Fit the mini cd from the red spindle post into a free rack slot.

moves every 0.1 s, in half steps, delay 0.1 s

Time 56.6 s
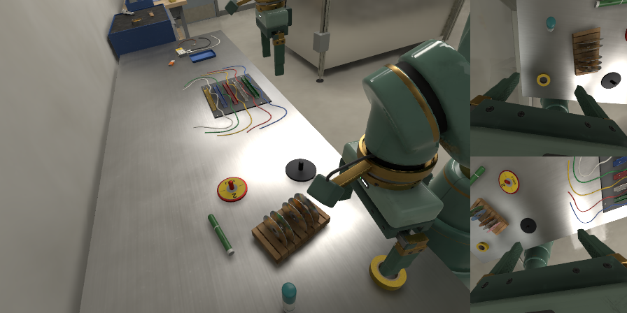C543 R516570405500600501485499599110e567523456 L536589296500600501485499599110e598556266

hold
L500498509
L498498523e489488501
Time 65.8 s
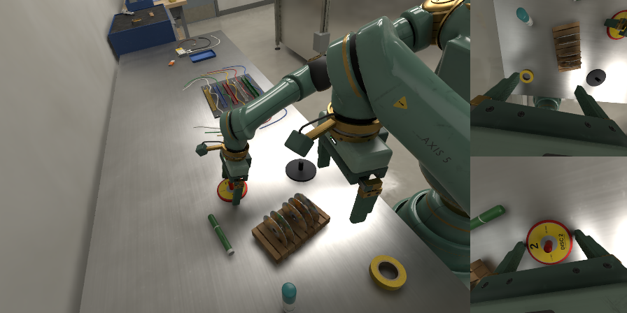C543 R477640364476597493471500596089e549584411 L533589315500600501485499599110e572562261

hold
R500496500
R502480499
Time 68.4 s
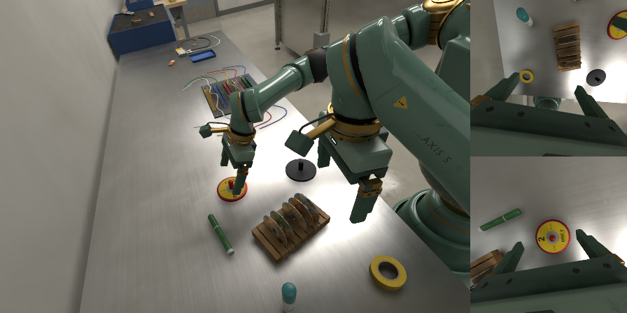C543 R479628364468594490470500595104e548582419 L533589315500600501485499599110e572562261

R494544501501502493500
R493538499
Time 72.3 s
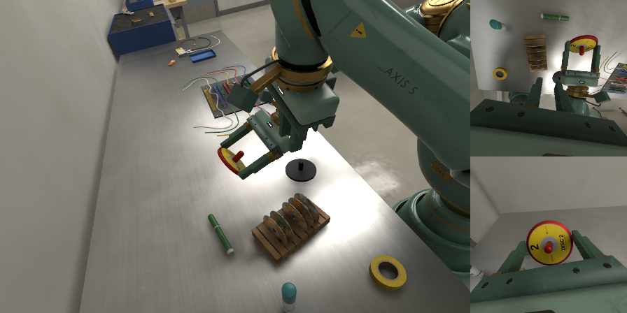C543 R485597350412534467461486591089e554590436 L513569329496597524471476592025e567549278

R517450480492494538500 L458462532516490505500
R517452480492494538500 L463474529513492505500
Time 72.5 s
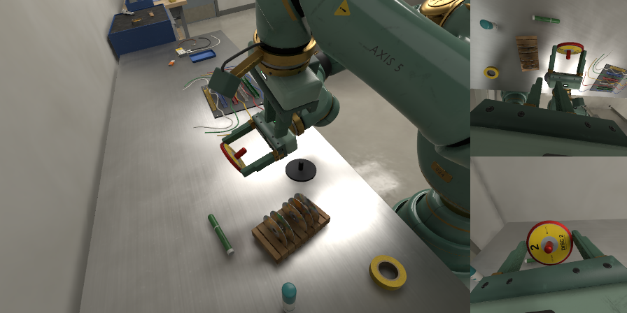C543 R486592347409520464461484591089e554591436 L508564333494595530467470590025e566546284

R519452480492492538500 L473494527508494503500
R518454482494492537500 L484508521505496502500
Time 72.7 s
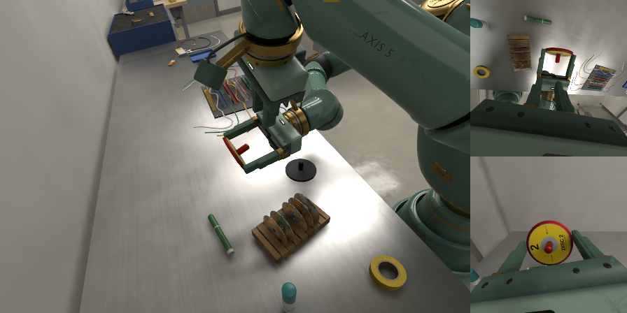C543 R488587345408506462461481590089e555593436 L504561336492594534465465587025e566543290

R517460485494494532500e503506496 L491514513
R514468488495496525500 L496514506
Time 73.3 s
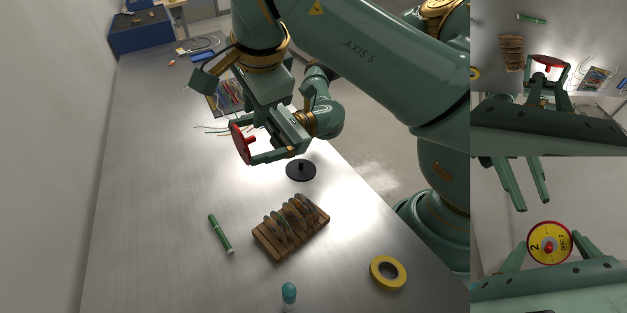C543 R492578341412480457462476589089e556596435 L501564339491593536463463585025e565545293

hold
hold
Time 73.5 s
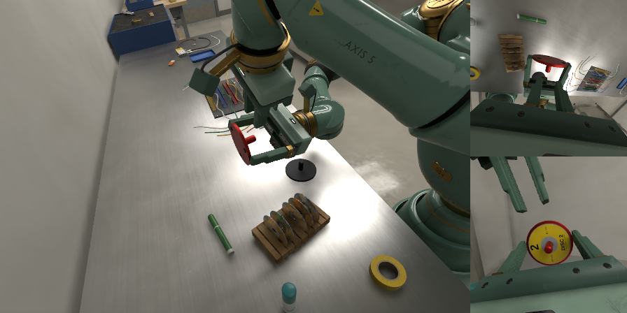C543 R492578342412480457462476589089e556596435 L501564339491593536463463585025e565545292

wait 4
L503498501
hold
hold
hold
L501508502
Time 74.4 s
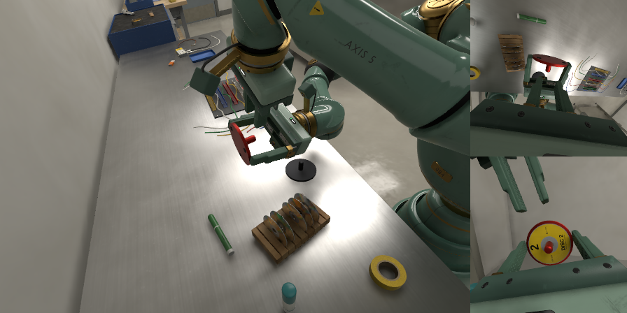C543 R492578342412480457462476589089e556596435 L502564339491593536463463585025e565545292

L503518505
L501532511
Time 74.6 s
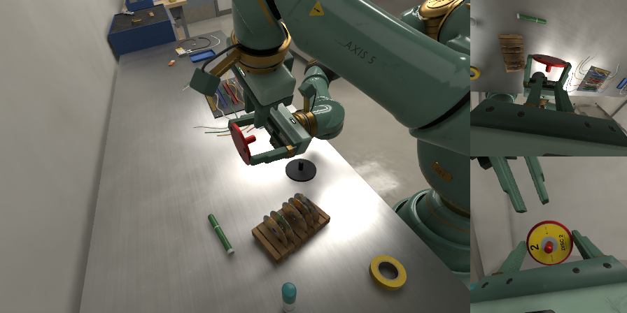C543 R492578342412480457462476589089e556596435 L502564340491593536463463585025e565546292

R502496499501500502500 L499544516
R500494500500500504500 L498548519499500503500
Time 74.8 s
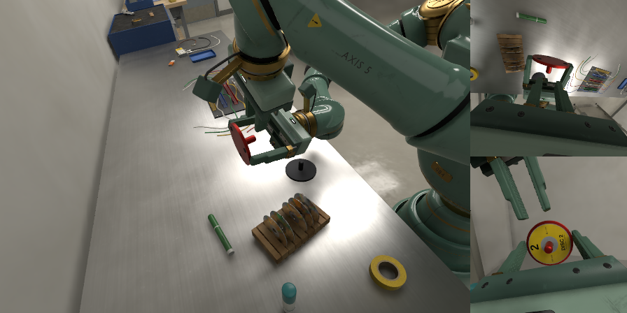C543 R492578342412480457462476589089e556596435 L502568341491593536463463585025e565548291

R500492500497500508500 L496546520497500508500
R503486501491500518500 L495538518494500519500e496546488
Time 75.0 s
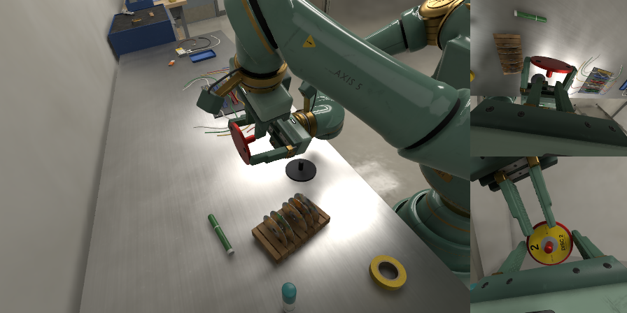C543 R492577342412479457462475589089e556596435 L501573343490593536464463586025e564552291

R503478501488502526500 L496528515489500528500
R503474501487502533500 L495512509487500533500
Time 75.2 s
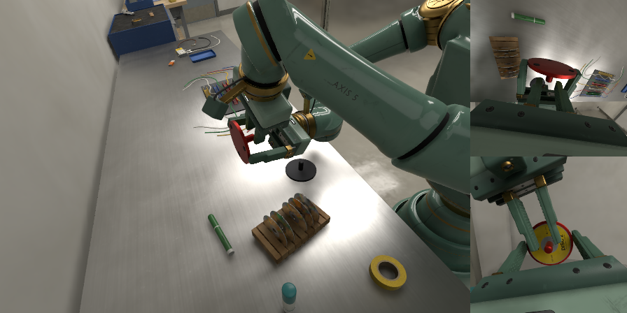C543 R492576342414473458464476590089e556597435 L500578345485593534466463586025e564557290

R504472503486500536500e504510485 L494500505487500533500
R505474502486500536500e500506482 L495490503488500535500
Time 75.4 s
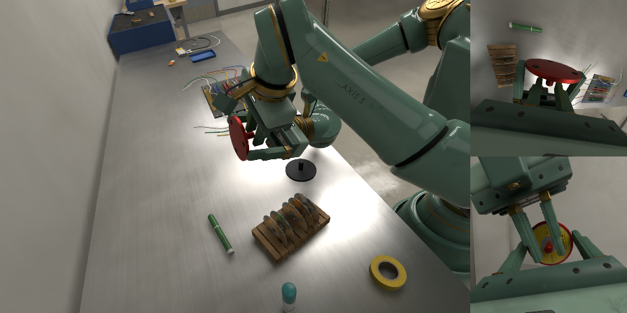C543 R492573342417461460467476591089e557599433 L500579346473592529470464588025e564560288

R504472503486500534500 L496484500486500536500
R504476498488500530500 L496484497486500531500
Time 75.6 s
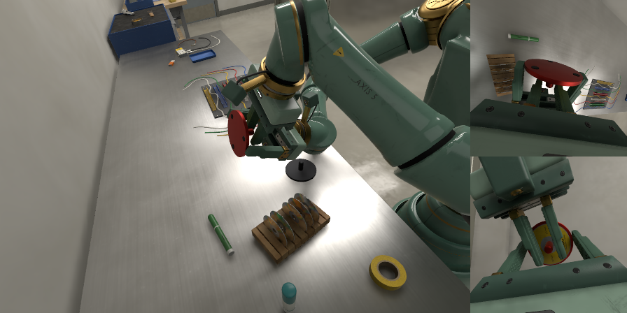C543 R492570342423448462470477593089e557599431 L499578346461589525475464590025e564562286

R503480501491500527500 L497484499490500525500
R504486500493500517500 L500490500495500516500
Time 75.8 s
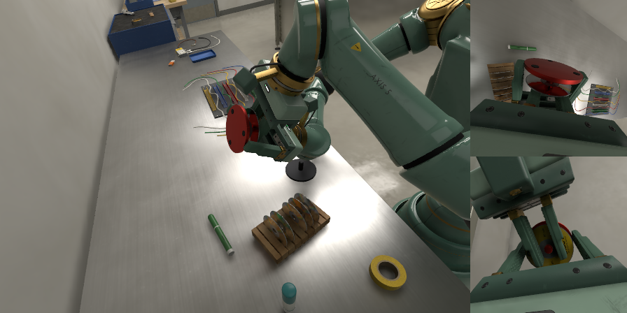C543 R493568342430438465473478594089e557600429 L498577346451585520479466592025e564563284

R503494501498500505500 L500496500498500505500
R502504499505500491500 L502504499503500492500
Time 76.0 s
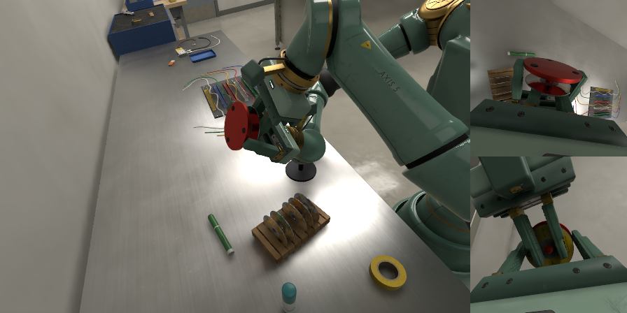C543 R493566342435432467474478594089e557601427 L498576346445582518481467592025e565563283

R500514500508500480500 L505508502507500479500
R498520501511500472500 L508512503512500470500
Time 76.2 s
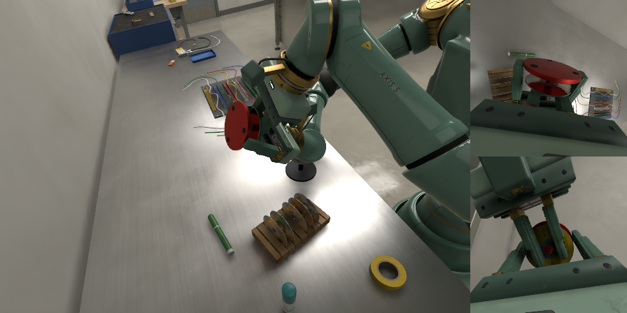C543 R493567342433434466474478594089e557601427 L498576345447583518480467592025e565563283

R500522500513500467500e501494524 L508514503514500466500
R499524498514500464500e498490523 L507514501514500466500
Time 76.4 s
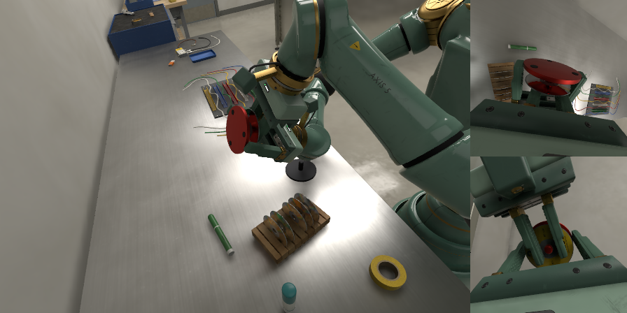C543 R492569342427443463472477593089e558601430 L499578346456587522476465591025e564562285

R499524498514500466500e498488519 L509508500514500466500
R502520499512500470500e498488514 L513492496512500470500
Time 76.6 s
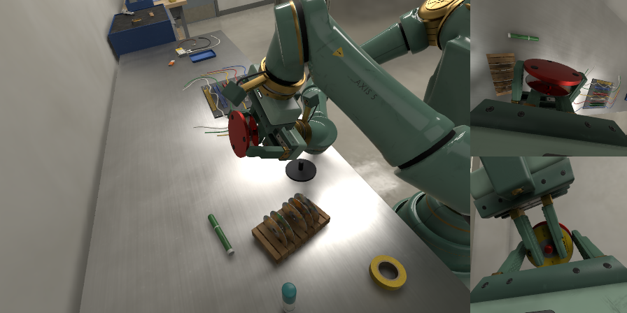C543 R492572342420455461469476592089e557600432 L499579346468591527472464589025e564561287

R502516499510500475500 L514472488510500475500
R502510499505500484500 L513454482505500484500
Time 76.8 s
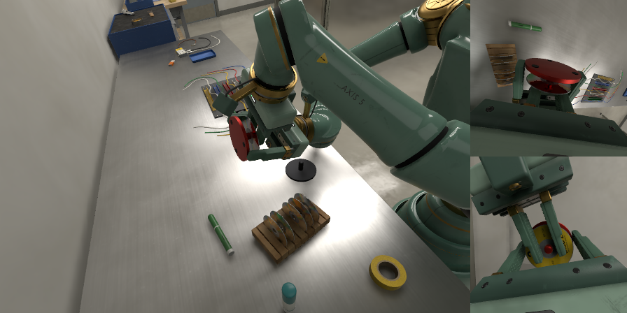C543 R492575342415467459466476591089e557598434 L500579346479592532468463587025e564559288

R502504499503500492500 L512446479503500492500
L507456483
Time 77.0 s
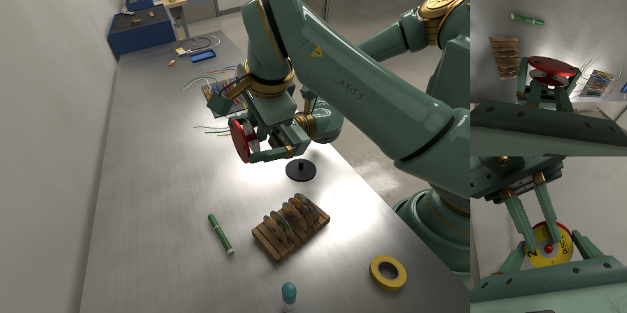C543 R492576342413474458464476590089e557598434 L502575344485593534465463586025e564555289

L506472490499506503487
R500498500 L504486496494538514500
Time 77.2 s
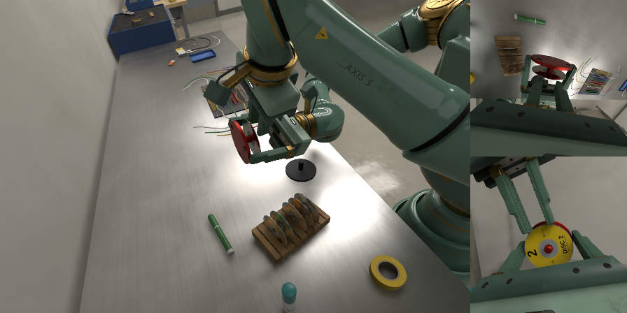C543 R492577342413475458464476590089e557598434 L503569342486593535465463586025e564551289

L502494499486574527500
L501498502486594534500
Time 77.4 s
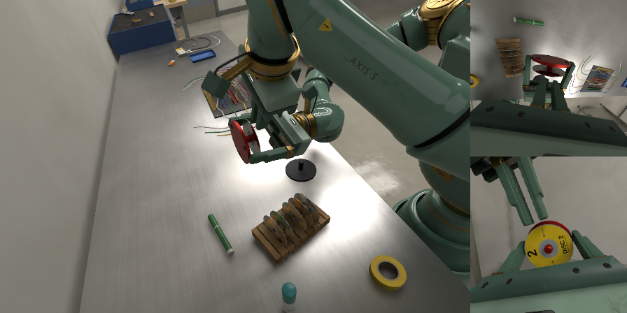C543 R492577342413475458464476590089e557598434 L503568341486593535477463590012e564551288

L501500502485600537500
L502500499485602537500e495520518
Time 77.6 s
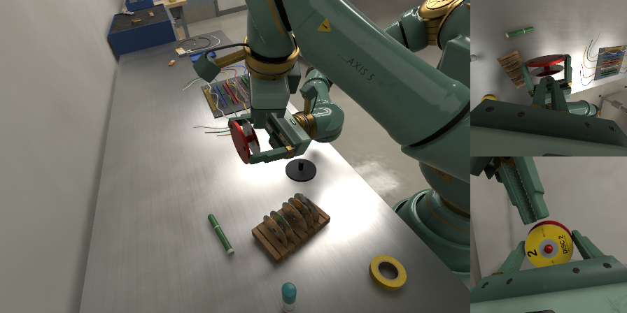C543 R492577342413475458464476590089e557598434 L503568341486593535514467593012e564552290

L502498499483602538500
L501500502484598535500
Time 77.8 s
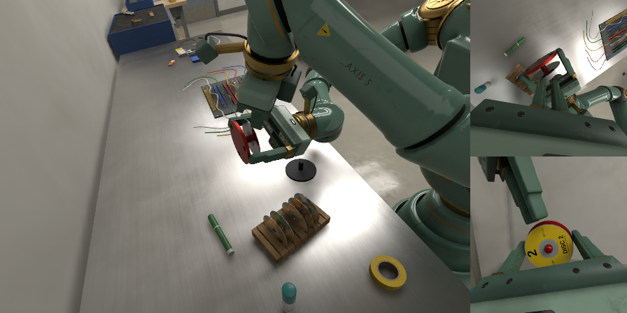C543 R492577341413475458464476590089e557598434 L503568341486593535551477583012e564554291

L503500501485588532500
L503500501492556520500
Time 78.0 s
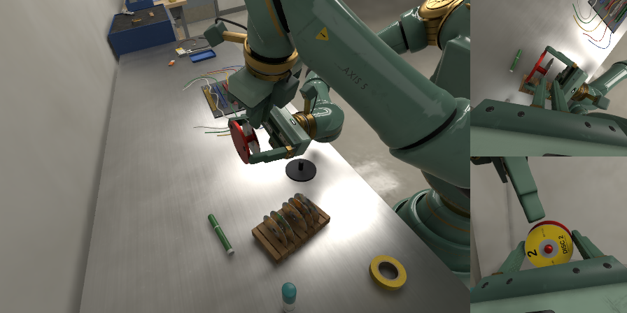C543 R492577342413475458464476590089e557598434 L503568341486593535580490559012e564556293

hold
L502498499498502501500
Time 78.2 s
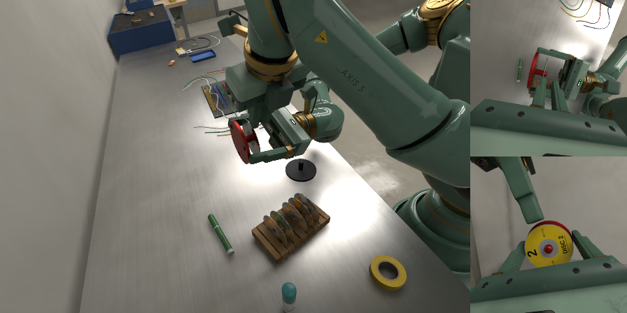C543 R492577342413475458464476590089e557598434 L503568341486593535592499539012e563557294

hold
hold
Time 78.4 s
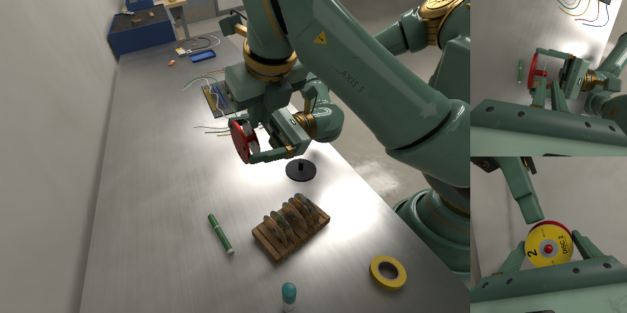C543 R492577341413475458464476590089e557598434 L503568341486593535593500538012e563557294

hold
L495496498
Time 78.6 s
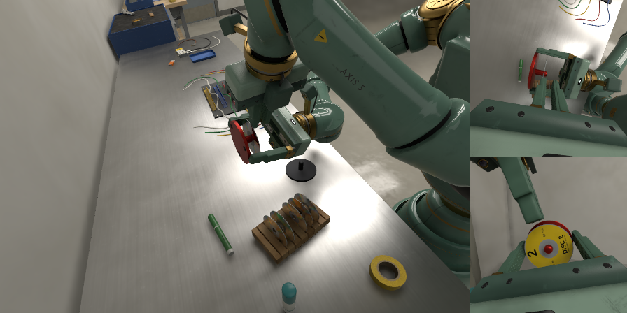C543 R492577342413475458464476590089e557598434 L503568341486593534593500538012e563557294

L490496494
L488502495
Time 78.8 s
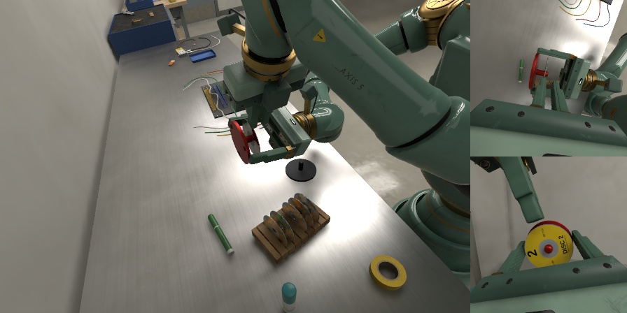C543 R492577342413475458464476590089e557598434 L502568341486593534593500538012e563556294

L489508496
L491516504
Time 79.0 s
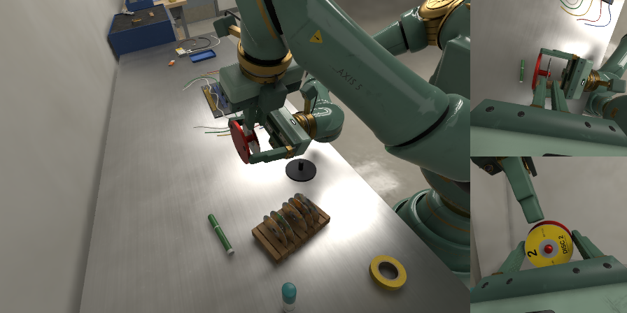C543 R492577342413475458464476590089e557598434 L501568340486593534593500538012e564555295

L495522509
L497524508
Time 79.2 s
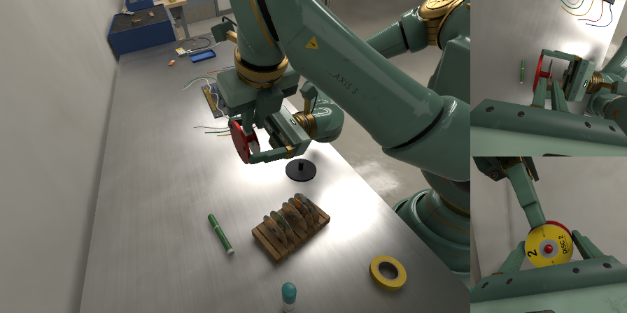C543 R492577342413475458464476590089e557598434 L500570341486593534593500538012e563556296

L499518507
L500510504
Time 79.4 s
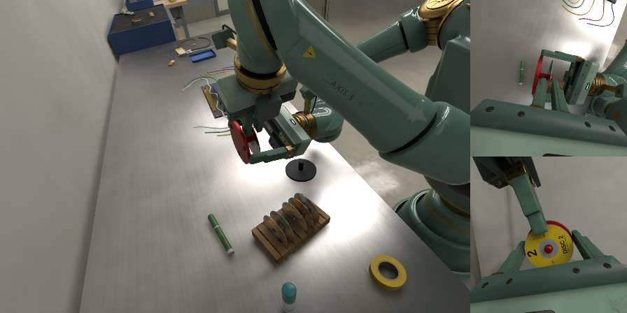C543 R492577342413475458464476590089e557598434 L499573342486593534592500538012e563558296

L501504502
L501500502
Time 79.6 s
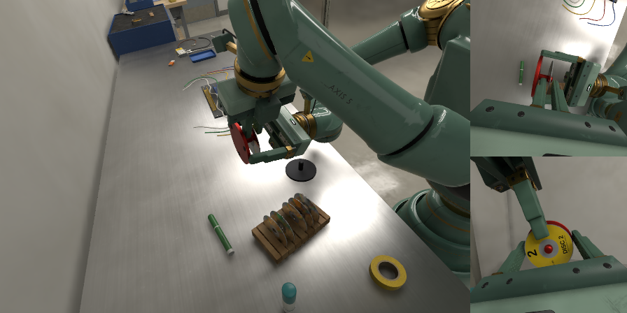C543 R492577342413475458464476590089e557598434 L499574342486593534592500538012e563559297

hold
hold
L503498501501500502488
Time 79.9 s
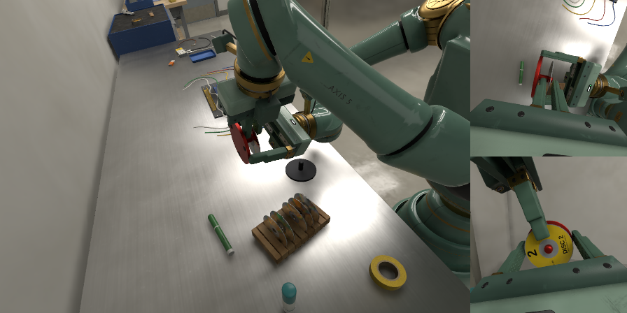C543 R492577342413475458464476590089e557598434 L499574342486593534593500538012e563559297

hold
L502500499500500500500
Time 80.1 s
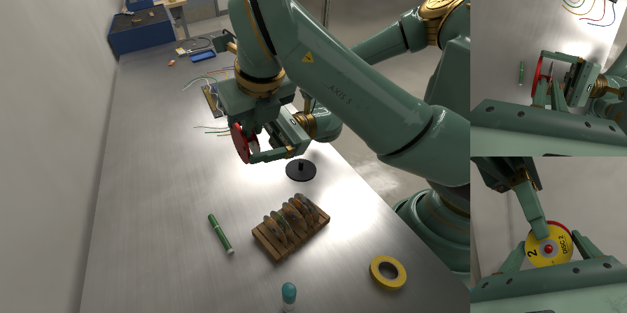C543 R492577342413475458464476590089e557598434 L499574342486593534593500538001e563559297

hold
hold
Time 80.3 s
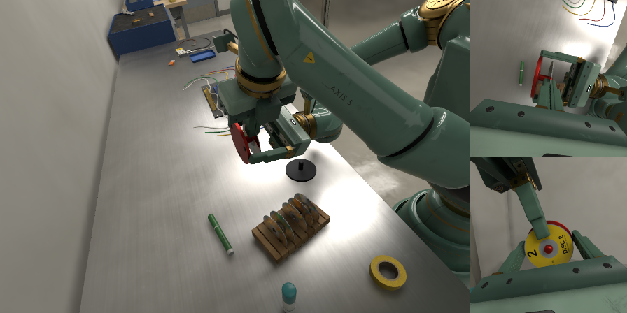C543 R492577341413475458464476590089e557598434 L499574342486593534593500538000e563559296

R496496497 L502498499
R491496495
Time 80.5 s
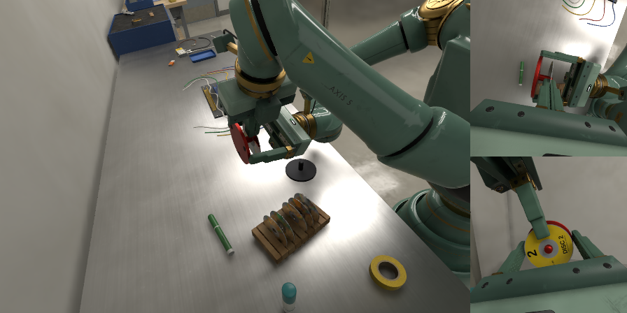C543 R492577342413475458464476590089e557598434 L499574342486593534593500538000e563559296

R487498495
R487500495 L502498499
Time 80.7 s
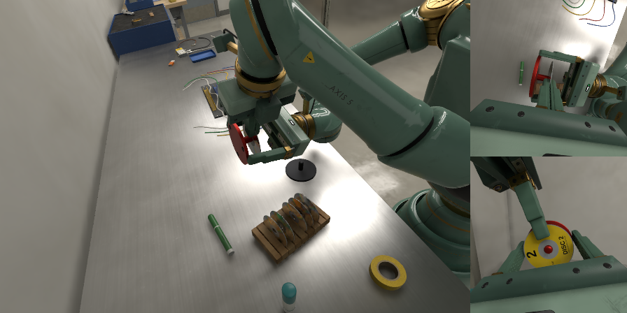C543 R491576341413475458464476590089e556597434 L499574342486593534593500538000e563559296

R489512501 L504484496
R493528508 L506468490
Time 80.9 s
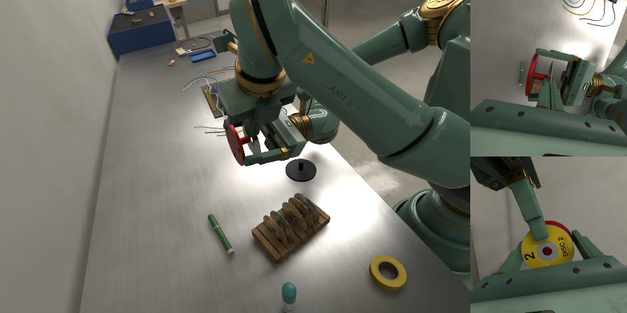C543 R489577341413475458464476590089e556597433 L499574342486593534593500538000e563559296

R492548520501500497500 L507454483
R490560525502500495500e512512519 L508452480
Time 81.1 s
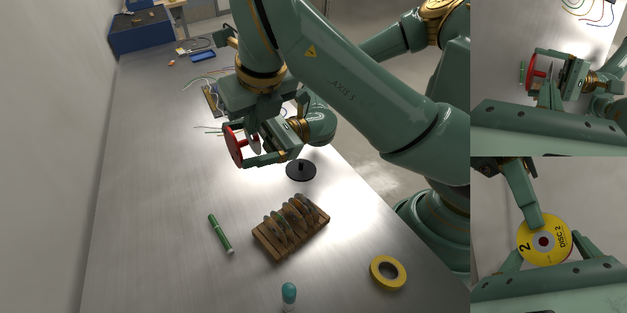C543 R488579341413475458464476590089e557598433 L500571341486593534593500538000e563557296

R488554521504502485500 L507470483
R488542517505504475500 L503496487499498498500
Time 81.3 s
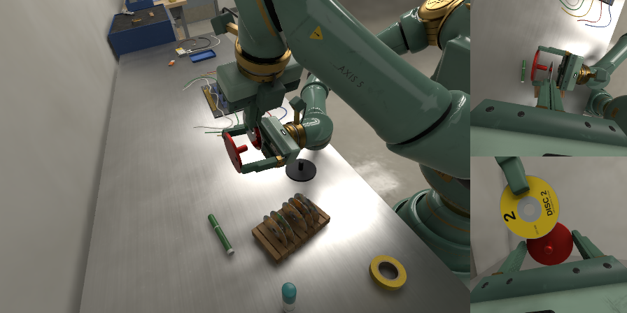C543 R487586344412477458463476590089e558600435 L500566339486593534593500538000e564553295

R489532514508506467500 L500516487497496499500
R488530517508506462500 L498526483497496499500
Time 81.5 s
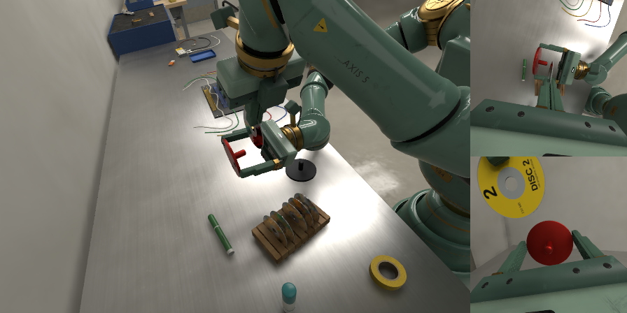C543 R486591346410486459462478590089e559600437 L501565337486593534592500538000e564553294

R489530514508506462500e489476505 L497532479497496499500
R490532516508506462500e487474502 L497534479497494499500
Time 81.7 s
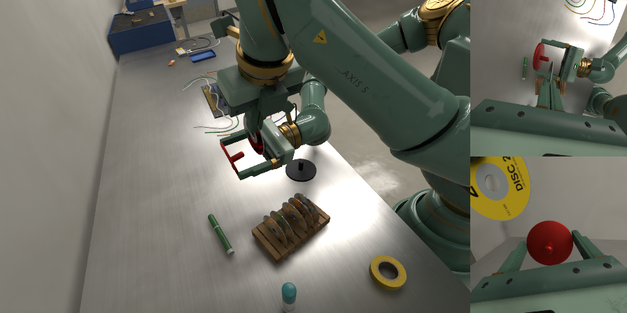C543 R484594348408500461462480590089e558598437 L500568336485593533592500540000e564555293

R490532516508508462500e487476500 L498534479497494499500
R490530516508508462500e487476495 L497536477496496497500
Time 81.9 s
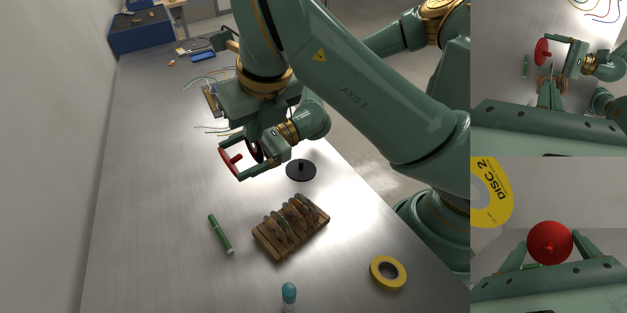C543 R483598349408513463461483591089e557595438 L500572333485594532591500542000e564558291

R492528515508506462500e488476493 L496534478496496497500e501530493
R493530517506506463500e488474493 L497534479497494499500
